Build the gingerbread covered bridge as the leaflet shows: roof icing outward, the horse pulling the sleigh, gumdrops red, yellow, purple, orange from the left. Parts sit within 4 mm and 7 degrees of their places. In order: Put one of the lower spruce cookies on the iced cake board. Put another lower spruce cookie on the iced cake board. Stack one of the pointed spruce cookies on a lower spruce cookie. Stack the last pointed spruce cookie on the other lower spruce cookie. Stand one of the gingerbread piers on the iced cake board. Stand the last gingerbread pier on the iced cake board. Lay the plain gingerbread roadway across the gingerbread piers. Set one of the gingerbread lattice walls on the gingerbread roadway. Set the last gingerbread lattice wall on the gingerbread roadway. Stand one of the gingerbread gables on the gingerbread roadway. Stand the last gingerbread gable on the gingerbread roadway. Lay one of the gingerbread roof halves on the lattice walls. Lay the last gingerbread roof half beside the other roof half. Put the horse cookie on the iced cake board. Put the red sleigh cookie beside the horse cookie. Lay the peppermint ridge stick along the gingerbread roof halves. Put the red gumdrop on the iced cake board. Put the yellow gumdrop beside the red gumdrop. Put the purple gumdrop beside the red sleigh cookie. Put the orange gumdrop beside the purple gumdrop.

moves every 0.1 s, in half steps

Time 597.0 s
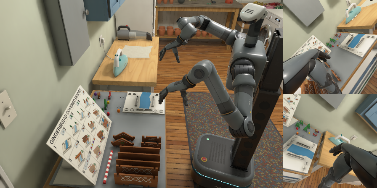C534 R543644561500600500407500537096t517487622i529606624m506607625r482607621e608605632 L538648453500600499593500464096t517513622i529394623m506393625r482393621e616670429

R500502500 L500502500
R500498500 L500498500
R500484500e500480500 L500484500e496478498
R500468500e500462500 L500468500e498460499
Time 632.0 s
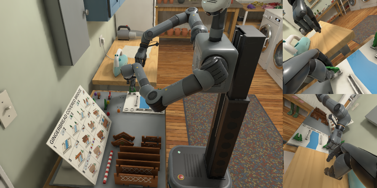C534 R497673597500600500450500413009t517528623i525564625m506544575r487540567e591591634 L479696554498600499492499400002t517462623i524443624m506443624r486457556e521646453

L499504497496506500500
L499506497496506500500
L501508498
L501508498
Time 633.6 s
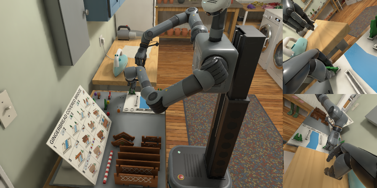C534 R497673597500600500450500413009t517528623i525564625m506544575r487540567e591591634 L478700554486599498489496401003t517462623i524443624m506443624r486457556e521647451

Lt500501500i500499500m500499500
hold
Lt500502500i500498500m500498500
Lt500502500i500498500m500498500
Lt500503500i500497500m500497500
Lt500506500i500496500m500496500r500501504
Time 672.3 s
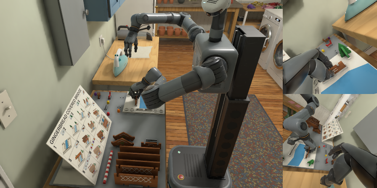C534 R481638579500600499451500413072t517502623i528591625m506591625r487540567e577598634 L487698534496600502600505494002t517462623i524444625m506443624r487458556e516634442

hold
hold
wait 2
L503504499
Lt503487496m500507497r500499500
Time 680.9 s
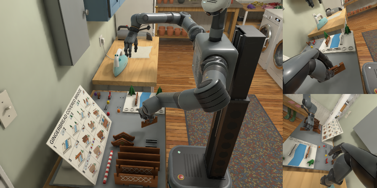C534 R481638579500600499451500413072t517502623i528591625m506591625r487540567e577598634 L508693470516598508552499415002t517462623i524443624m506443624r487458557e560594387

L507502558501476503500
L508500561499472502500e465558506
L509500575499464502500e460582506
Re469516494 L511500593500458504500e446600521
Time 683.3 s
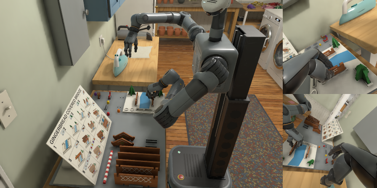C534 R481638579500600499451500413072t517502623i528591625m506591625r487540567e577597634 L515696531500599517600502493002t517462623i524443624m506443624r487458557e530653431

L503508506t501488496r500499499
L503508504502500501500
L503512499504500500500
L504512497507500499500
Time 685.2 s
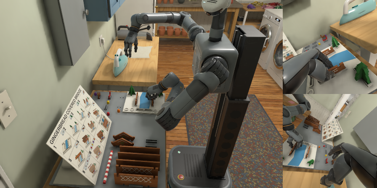C534 R481638579500600499451500413072t517502623i528591625m506591625r487540567e577597634 L514699531500598522600502493006t516464624i525442624m506442624r486457556e532654428

Lt500503500i500496500m500496500
Lt500506500i500495500m500495500r500502504
Lr500503506
Lr500502507
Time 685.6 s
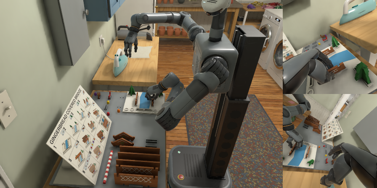C534 R481638579500600499451500413072t517502623i528591625m506591625r487540567e577597634 L514699531500598522600502493016t516469623i525437624m506437624r487459559e532654428

Lr500501506
L503488499r500500504e488486498
L503468499r500500503e483480498
L501462482499508502500
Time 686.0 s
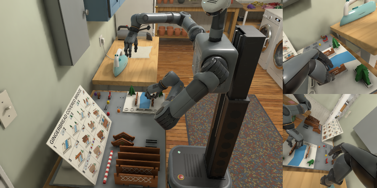C534 R481638579500600499451500413072t517502623i528591625m506591625r487540567e577597634 L514696531499597522600502493017t516470623i525436624m506436624r487460566e530652429

L497470455496518503500
L494480424496530503500
L489492399495540504500e538406371
L491498404497538505500e547402389
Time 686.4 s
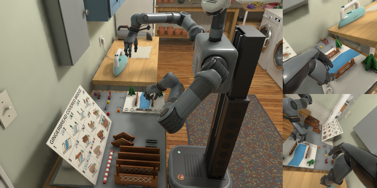C534 R481638579500600499451499413072t517502623i528591625m506591625r487540567e577597634 L512691516501598519596504472017t516470623i525436624m506436624r487460567e535639408

L493500428498530504500
L496502445496524503500
L496502448496522503500e520420463
L493504433496526503500e514380469
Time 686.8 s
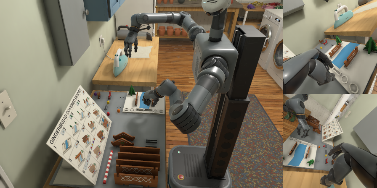C534 R481638579500600499451499413072t517502623i528591625m506591625r487540567e577598634 L510690501502599516588506452018t516470623i525436624m506436624r487460567e544623394

Re471516495 L492500409496536503500e541374466
L493498396496542503500e566398467
L497500396496540503500
L496500402494538503500
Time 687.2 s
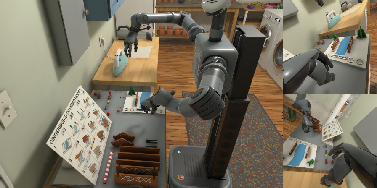C534 R481638579500600499451500413072t517502623i528591625m506591625r487540567e577597634 L509690483504599512573506432018t516470623i525436624m506436624r487460567e560599386

L497502426496530503500
L498504449498522504500
L501506455496518503500
L503504456495518502500
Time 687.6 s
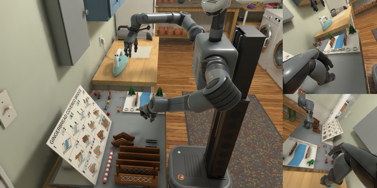C534 R481638579500600499451500413072t517502623i528591625m506591625r487540567e577597634 L507689466503599509556506417018t516470623i525436624m506436624r487460567e568591385

L506502455495518502500
L506502451495520502500
L507502445495524502500
L507500440495528502500
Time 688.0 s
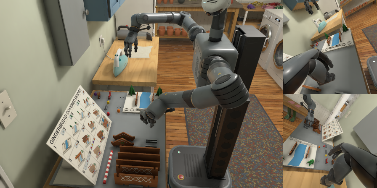C534 R481638579500600499451499413072t517502623i528591625m506591625r487540567e577597634 L508689455503600506543505410018t516470623i525436624m506436624r487460567e574589385

L506500435496528503500
L507500415495536502500
L509498396494546503500
L507496390494546503500
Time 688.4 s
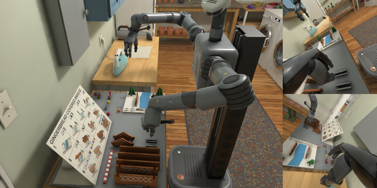C534 R481638579500600499451499413072t517502623i528591625m506591625r487540567e577597634 L509688437500600503517503401018t516470623i525436624m506436624r487460567e579589385

L508498397494542503500
L508510427495530502500
L504520459496518500500
L503516481
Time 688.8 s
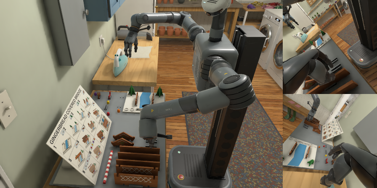C534 R481638579500600499451500413072t517502623i528591625m506591625r487540567e577597634 L509690422498600500494500400018t516470623i525436624m506436624r487460567e578589385

L504508493
hold
hold
hold
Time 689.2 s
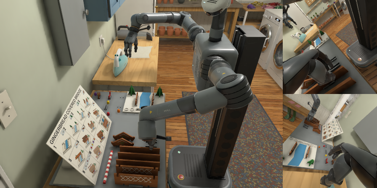C534 R481638579500600499451500413072t517502623i528591625m506591625r487540567e577597634 L509691421498600499494499400018t516470623i525436624m506436624r487460567e577589385

hold
L504500500
L507498499
hold
hold
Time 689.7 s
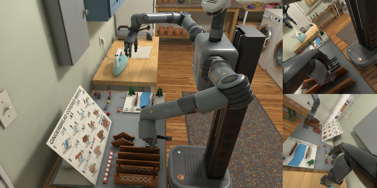C534 R481638579500600499451500413072t517502623i528591625m506591625r487540567e577597634 L510691421499600499494499400018t516470623i525436624m506436624r487460567e577589385

hold
L501512498501502498500
L499526497
L499530497
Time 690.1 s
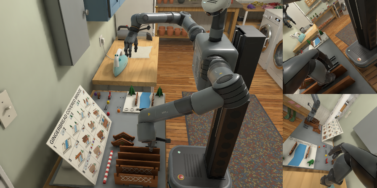C534 R481638579500600499451500413072t517502623i528591625m506591625r487540567e577597634 L509694420499600500493500400018t516470623i525436624m506436624r487460567e574589385

L504528497t500497500i500502500m500502500
L505518498t500495500i500504500m500504500
L504508500502500501500m500504500
Lt500496500i500504500m500504500
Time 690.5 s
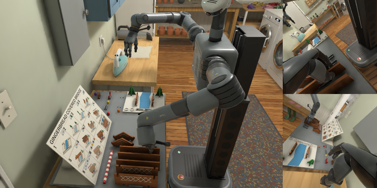C534 R481638579500600499451500413072t517502623i528591625m506591625r487540567e577597634 L509697420499600500493500400009t516466623i525440624m506440624r487460567e570589386

Lt500496500i500504500m500504500
Lt500496500i500504500m500504500
Lt500496500i500505500m500505500
Lt501497499i500501500m500501500
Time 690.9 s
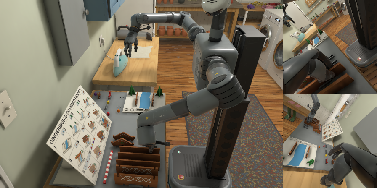C534 R481638579500600499451500413072t517502623i528591625m506591625r487540567e577597634 L509697420499600501493500400004t516464624i524443625m506443625r487460567e570589386

Lt502489496i500504498m500504498r500500498
Lt503481492i499507496m500507495r500500497
Lt502480492i499509496m500509495
Li499510496m500510495r500500497
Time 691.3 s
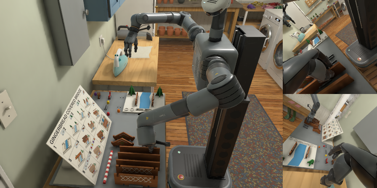C534 R481638579500600499451500413072t517502623i528591625m506591625r487540567e577597634 L509697420499600501493500400001t517461623i524443624m506443624r487460564e570589386

Lr500500497e476508503
L504500500r500500497
Lr500500497e479512500
L502500501
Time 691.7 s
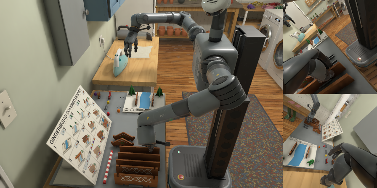C534 R481638579500600499451500413072t517502623i528591625m506591625r487540567e577597634 L509697420499600500493500400001t516461623i524443624m506443624r487460560e571590385

Lr500499497e480516498
hold
hold
L502500501r500499499e483518498
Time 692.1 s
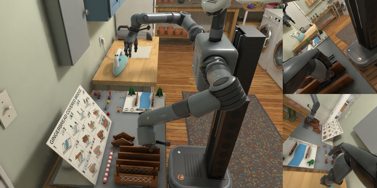C534 R481638579500600499451500413072t517502623i528591625m506591625r487540567e577597634 L509697420499600500493500400001t516461623i524443624m506444624r487459557e572590385

Le486522497
hold
Le486522497
L503500499500498500500
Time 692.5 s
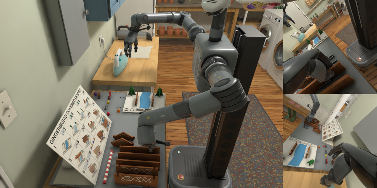C534 R481638579500600499451500413072t517502623i528591625m506591625r487540567e577597634 L509697420499600500493500400001t516461623i524443624m506444624r487458557e573591384

Le488526496
hold
Le494532494
hold
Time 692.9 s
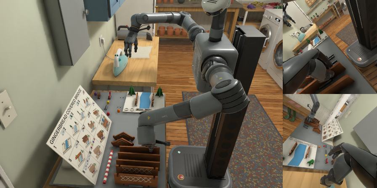C534 R481638579500600499451500413072t517502623i528591625m506591625r487540567e577597634 L509697421500600500493500400001t516461623i524443624m506444624r487458557e573593384

Le497532494
L503500499502500501500
L506502497e500540491
Le503546490
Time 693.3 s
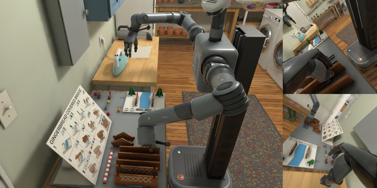C534 R481638579500600499451500413072t517502623i528591625m506591625r487540567e577597634 L509697421500600500493500400001t516461623i524443624m506444624r487458557e574594384

L507500495e507544490
L506496497e507546490
L508496498e513552489
L509498496e526566487
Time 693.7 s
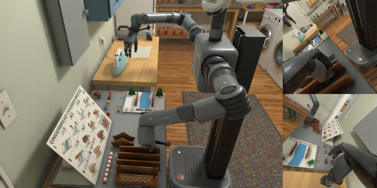C534 R481638579500600499451500413072t517502623i528591625m506591625r487540567e577597634 L509697421500600500492500400001t516461623i524443624m506444624r487458557e577597383

Le533588486
Le536598488
L505496498e530602496
L504486500499500502500e513570500
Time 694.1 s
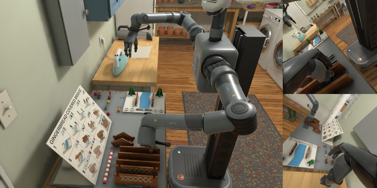C534 R481638579500600499451500413072t517502623i528591625m506591625r487540567e577597634 L509697420500600501493501400001t516461623i524443624m506443624r487458557e586612380

R504502500 L506470501
R506504485497498501500 L506454501
R510508465494496503500 L506440501
R515512435491492504500 L509422500502500501500
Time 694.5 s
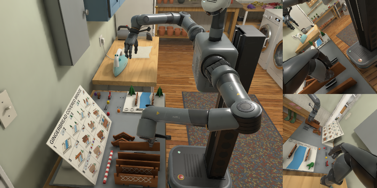C534 R481640573499600496453496412072t517502623i528591625m506591625r487540567e577597634 L509686421500600500493500400001t516461623i524443624m506444624r487458557e590612380

R519514410488488505500 L510406499
R521516393485484506500 L506396506504502500500
R520518388483484507500 L505394516510502499500e478490499
R520520388483484507500 L505416541526502498500e472494496
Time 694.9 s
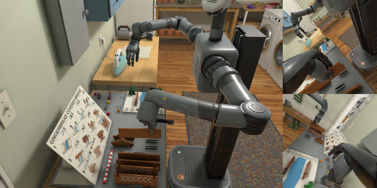C534 R485643549497599485464485408072t517502623i528591625m506591625r487540567e570604633 L510663422499600505493505400001t516461623i524443624m506444624r487458557e595613381

R521520386484484505500 L507444572543502496500e464514499
R520518383484484505500 L507472588555502496500
R519518385483484507500 L508498591559502496500
R519520385483484507500 L508512591559500496500e467580511
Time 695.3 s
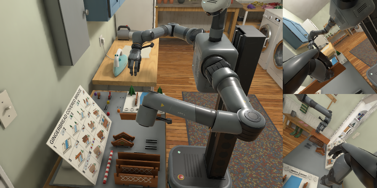C534 R489647523496596473476473407072t517502623i528591625m506591625r487540567e558614628 L510659442502590543493543410001t516461623i524443624m506444624r487458557e594621381

R519520385483486507500e430550448 L508514595559500496500e470626529
R519520385483486507500e431548442 L508514598561502497500e469634545
R518520387483484507500e435550435 L508512598561502497500e471634562
R516530404486486504500 L507514592558500497500e475622571
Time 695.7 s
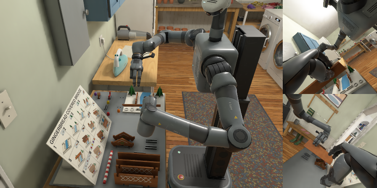C534 R493651498497592461489461409072t517502623i528591625m506591625r487540567e545623617 L511661463505563578495578438001t516461623i524443624m506444624r487458557e593647390

R512540427489492503500 L508514586554500497500
R507542454494496503500 L507518563538500498500
R503542474 L506524535521500500500
R502530488 L504520514
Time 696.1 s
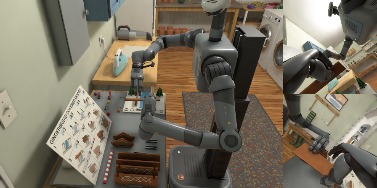C534 R494659488497591458492458410072t517502623i528591625m506591625r487540567e540630610 L512665476506542590496591458001t516461623i524443624m506444624r487458557e593662401

L504510502
hold
hold
R502510496495500497500
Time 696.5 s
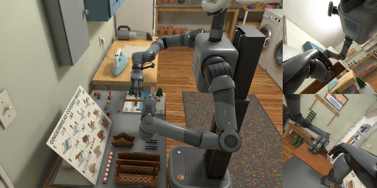C534 R494660488497590457492457410072t517502623i528591625m506591625r487540567e540631610 L512666476506542590496591458001t516461623i524443624m506444624r487458557e593663402

R500518491491500495500
R502522488493500496500
R505522487497500496500
R504522488
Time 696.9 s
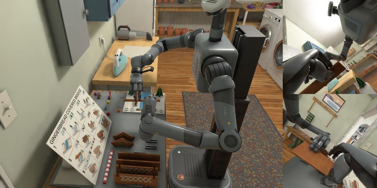C534 R493664486500588453491454412072t517502623i528591625m506591625r487540567e540635608 L512666476506542590496591458001t516461623i524443624m506444624r487458557e593663402

R503518490t500504500i500498500m500497500
R504514493t500507500i500496500m500495500
Ri500496500m500495500
R504504497t500506500i500496500m500495500
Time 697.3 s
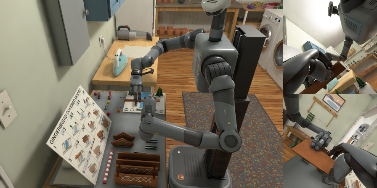C534 R493667484500588453491454412063t517508623i527588625m506587625r487540567e540637606 L512666475506542590496591458001t516461623i524443624m506444624r487458557e593663402

Rt500505500i500496500m500495500
Rt500505500i500496500m500495500
Rt500504500i500496500m500495500
Rt500499500i500495500m500501500
Rm500501500
Rt500505500i500499500m500497499
